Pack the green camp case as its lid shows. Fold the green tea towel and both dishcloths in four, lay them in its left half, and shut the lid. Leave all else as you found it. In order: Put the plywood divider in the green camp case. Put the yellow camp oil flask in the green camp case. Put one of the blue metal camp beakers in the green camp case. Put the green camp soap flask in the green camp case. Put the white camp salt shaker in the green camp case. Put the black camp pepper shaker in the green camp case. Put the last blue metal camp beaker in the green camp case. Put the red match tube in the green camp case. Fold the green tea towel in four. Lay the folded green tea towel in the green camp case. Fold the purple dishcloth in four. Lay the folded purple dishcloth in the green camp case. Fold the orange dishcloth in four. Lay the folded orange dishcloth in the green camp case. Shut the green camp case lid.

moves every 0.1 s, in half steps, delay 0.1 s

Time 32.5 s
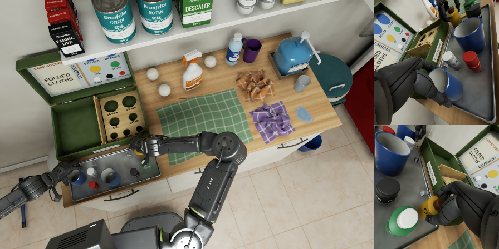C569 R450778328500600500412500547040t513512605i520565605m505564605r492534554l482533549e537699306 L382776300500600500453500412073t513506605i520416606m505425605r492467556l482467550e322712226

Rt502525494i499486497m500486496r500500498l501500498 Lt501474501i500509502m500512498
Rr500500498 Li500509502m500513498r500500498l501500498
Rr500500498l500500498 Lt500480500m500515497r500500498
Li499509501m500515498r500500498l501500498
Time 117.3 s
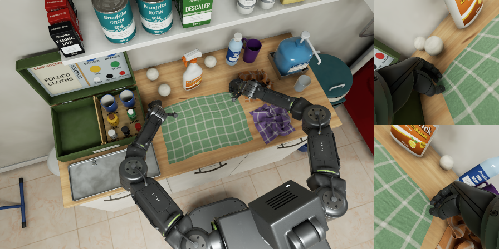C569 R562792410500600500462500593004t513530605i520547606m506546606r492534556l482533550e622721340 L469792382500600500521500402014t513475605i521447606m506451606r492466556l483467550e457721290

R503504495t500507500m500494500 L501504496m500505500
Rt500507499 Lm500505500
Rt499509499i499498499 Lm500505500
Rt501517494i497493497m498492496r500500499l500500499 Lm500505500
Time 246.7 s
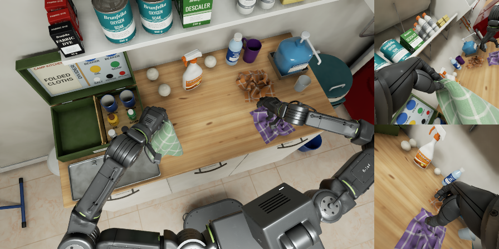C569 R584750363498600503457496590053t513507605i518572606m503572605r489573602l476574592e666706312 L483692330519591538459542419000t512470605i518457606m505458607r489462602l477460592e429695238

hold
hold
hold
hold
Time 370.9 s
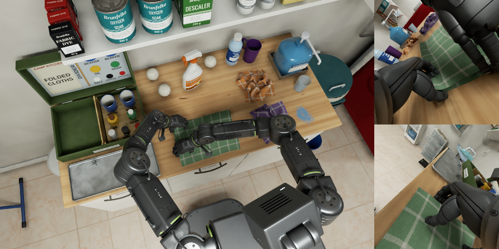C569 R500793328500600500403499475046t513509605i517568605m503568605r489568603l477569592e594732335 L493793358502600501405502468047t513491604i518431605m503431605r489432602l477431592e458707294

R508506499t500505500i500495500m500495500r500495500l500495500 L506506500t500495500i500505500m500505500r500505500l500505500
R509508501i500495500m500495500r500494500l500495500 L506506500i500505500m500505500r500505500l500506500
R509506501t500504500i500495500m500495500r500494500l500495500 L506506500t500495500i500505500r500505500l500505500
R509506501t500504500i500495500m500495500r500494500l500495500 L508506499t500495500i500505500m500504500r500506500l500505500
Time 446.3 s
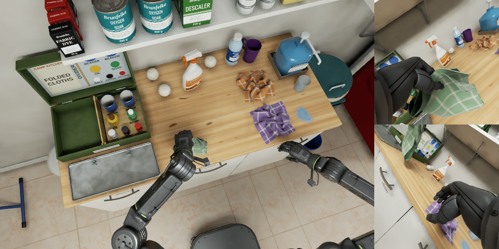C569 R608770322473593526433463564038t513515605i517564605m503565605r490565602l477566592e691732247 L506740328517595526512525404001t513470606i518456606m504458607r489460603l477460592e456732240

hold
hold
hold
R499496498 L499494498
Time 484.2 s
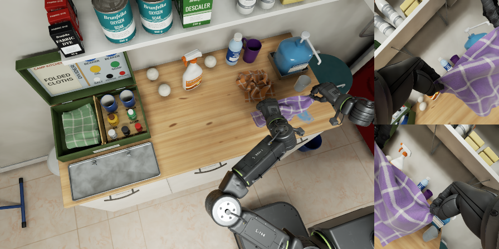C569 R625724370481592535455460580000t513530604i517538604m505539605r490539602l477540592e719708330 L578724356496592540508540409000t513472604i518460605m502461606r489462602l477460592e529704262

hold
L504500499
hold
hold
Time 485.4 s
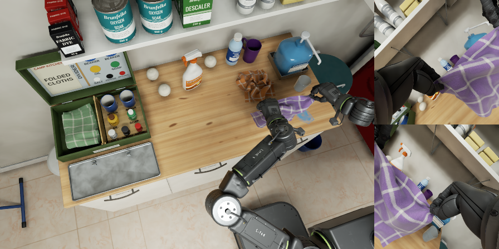C569 R625724370481592535455460580000t513530604i517538604m505539605r490539602l477540592e719708330 L579724356496592540508540409000t513472604i518460605m502461606r489462602l477460592e530704262

hold
R499504503501502502500 L497508503
R495510510 L495520510
R492516520501504502500 L490532520500498500500
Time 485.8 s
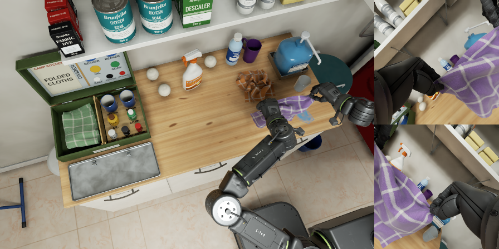C569 R625725370481591536456459580000t513530604i517538604m505539605r490539602l477540592e719708330 L578725356496592540508540409000t513472604i518460605m502461606r489462602l477460592e529704262

R490520527502504499500 L487540525500496500500
R491522530502506499500 L487544530
R489524531 L487544530502496499500
R488522529501506502500 L486544528
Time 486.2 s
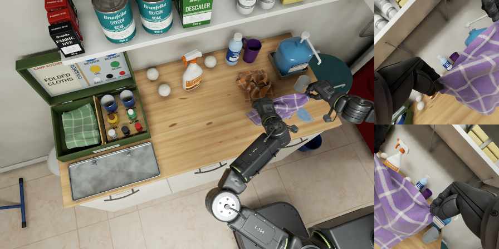C569 R623728375482591536458459581000t513530604i517538604m505539605r490539602l477540592e716710332 L576732361496592540510540409000t513472604i518460605m502461606r489462602l477460592e530707265

R490524528 L486544528503496501500
R490524528500506500500 L486544528e509518520
R491522530500506500500 L487546530500496500500
R489522531500506500500 L487544530
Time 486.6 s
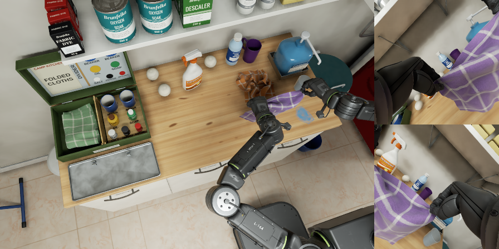C569 R621733381483591537460459582000t513530604i517538604m505539605r490539602l477540592e713713333 L573740366494591540511541409000t513472604i518460605m502461606r489462602l477460592e530711268

R488522529503506501500 L486544528500496500500
R490522527 L487540525
R493518523501504502500e480504504 L489536523
R495514516500504500500e482500504 L491526518502498499500
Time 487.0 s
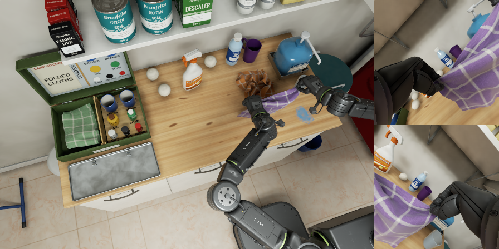C569 R619737387484591538463459583000t513530604i517538604m505539605r490539602l477540592e710715334 L571748372494591540513540409000t513472604i518460605m502461606r489462602l477460592e532715271

R496508512 L495520510
L497510505
R501502502
hold
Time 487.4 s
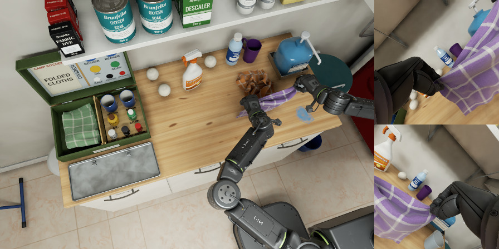C569 R618739389484591538464459584000t513530604i517538604m505539605r490539602l477540592e707715335 L570752374494591540514541410000t513472604i518460605m502461606r489462602l477460592e532717272

hold
hold
hold
hold
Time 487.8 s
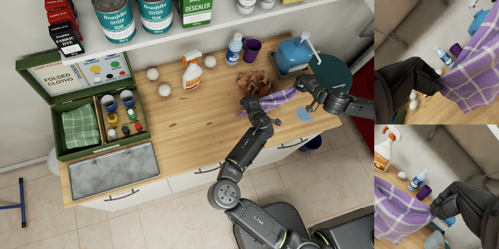C569 R618739389484591538464459584000t513530604i517538604m505539605r490539602l477540592e707715335 L570752374494591541514541410000t513472604i518460605m502461606r489462602l477460592e532717272

hold
hold
hold
hold
R504506492 L502506493
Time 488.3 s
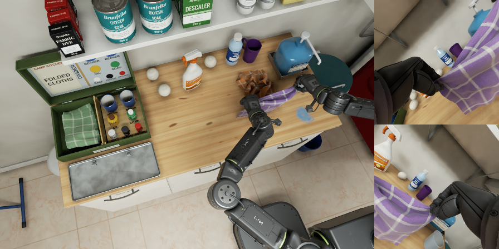C569 R618739389484591538464459584000t513530604i517538604m505539605r490539602l477540592e707715335 L570752374494591541514541410000t513472604i518460605m502461606r489462602l477460592e532717272

R504516488 L503516491
R507530483 L504526486
R508536480 L506532485500498500500
R509540476 L505538482
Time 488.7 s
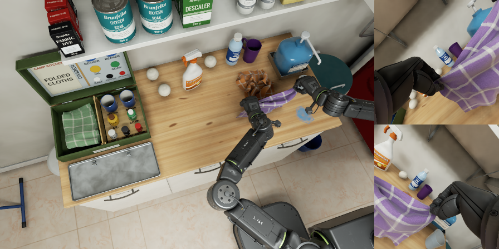C569 R618741388484591538464459584000t513530604i517538604m505539605r490539602l477540592e708717335 L570754373494591541514541410000t513472604i518460605m502461606r489462602l477460592e532719272

R510540473 L506538479e497512497
R512540471501498502500 L505534477501500502500e497514497
R511540469 L507530477503500501500e493514492
R510538467503498501500 L507526477
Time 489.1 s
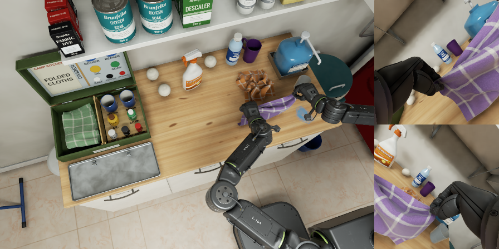C569 R620749384484591538464459584000t513530604i517538604m505539605r490539602l477540592e711721334 L571761370493591541515541410000t513472604i518460605m502461606r489462602l477460592e531721271

R510536465 L508524479504500501500
R512536467504500501500 L507526477
R512536467 L507526477
R510536467503498501500 L507526477503500501500
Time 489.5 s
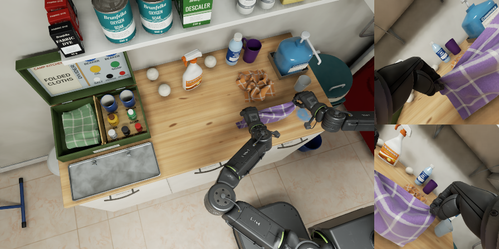C569 R622755378483590539464457583000t513530604i517538604m505539605r490539602l477540592e714725334 L572766367493590543514543411000t513472604i518460605m502461606r489462602l477460592e530725269

R510536465503498501500 L507526477504500501500
R512536467e511518496 L507524477
R512536465503500501500e510514497 L509524476
R512534465503500501500 L509522476503500501500
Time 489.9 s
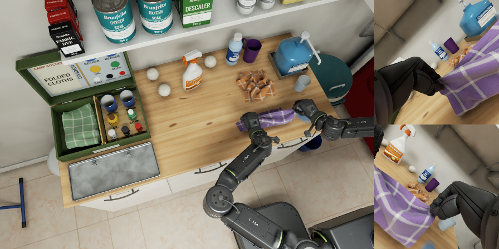C569 R623762373482589541464455582000t513530604i517538604m505539605r490539602l477540592e716729333 L573770363493589544514545412000t513472604i518460605m502461606r489462602l477460592e529728267

R512534465503500501500 L508524474504500501500
R512534467503500501500 L506524475
R512536465503498501500 L508524474
R512534465503498501500 L506522475503500501500
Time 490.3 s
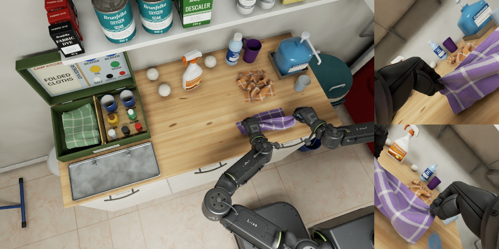C569 R625768367481589542464454581000t513530604i517538604m505539605r490539602l477540592e718732332 L574775359492588546514547413000t513472604i518460605m502461606r489462602l477460592e528731266

R512534465503498501500 L508524474
R512534465 L508522474e498510494
R512534465503500501500 L510522473502500499500
R511534463 L508522474
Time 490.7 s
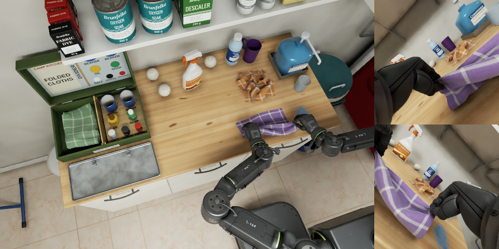C569 R627775361480588543464452580000t513530604i517538604m505539605r490539602l477540592e720736331 L576779355492588547514548413000t513472604i518460605m502461606r489462602l477460592e527734264

R511532463503500501500 L508522472502500499500
R511532463 L508520472503500501500
R512532465502498499500e503518495 L508520472
R510530467e504520494 L507518477
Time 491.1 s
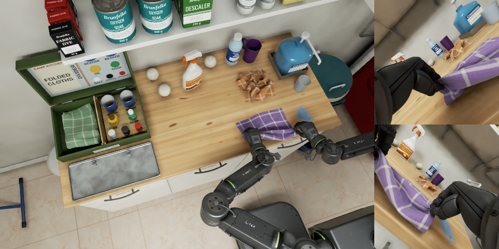C569 R629781355479587545464451579000t513530604i517538604m505539605r490539602l477540592e720741330 L577783350492587548514549414000t513472604i518460605m502461606r489462602l477460592e526737262

R509528470e510542486 L508518479502500499500
R506522475501500502500e515564476 L505514484
R507514483e517570469 L504510486
R505508490e513548477
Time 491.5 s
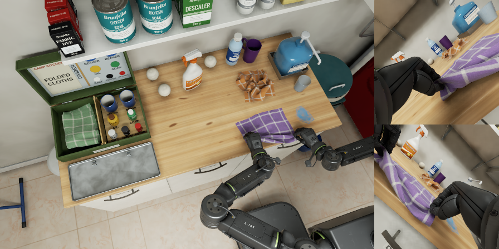C569 R630786350479587545463451579000t513530604i517538604m505539605r490539602l477540592e722748328 L578786347492587549514550414000t513472604i518460605m502461606r489462602l477460592e526739261

Re506524487 L503500495501500502500
hold
hold
hold
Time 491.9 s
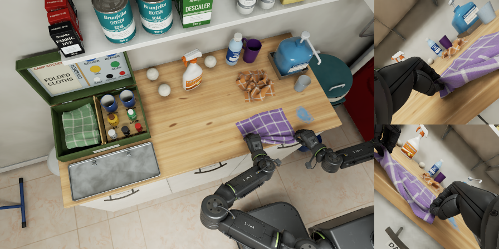C569 R631787349479587545464450579000t513530604i517538604m505539605r490539602l477540592e723754325 L578787346492587549514550414000t513472604i518460605m502461606r489462602l477460592e526739260

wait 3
Lt503478491i498512495m502505497r500497500l499497501
Lt501493497i500496500m501492499r499488501l497489502
Lt500509500i500480501m500481500r498478501l498480501
Lt500514501i499477501m500479501r500481500l500478499
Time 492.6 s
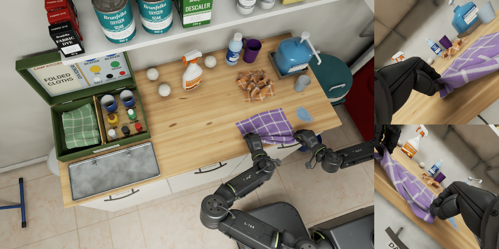C569 R631787349479587545464450579000t513530604i517538604m505539605r490539602l477540592e723754325 L578787346492587549514550414002t513471604i518458605m503455606r489455603l475454593e526739261

Lt499517501i499479499m500485499l502485498
Lt500509500i499490499m501491499r501491499l502492499
Lt500503500i500497500m500496499l501496499
hold
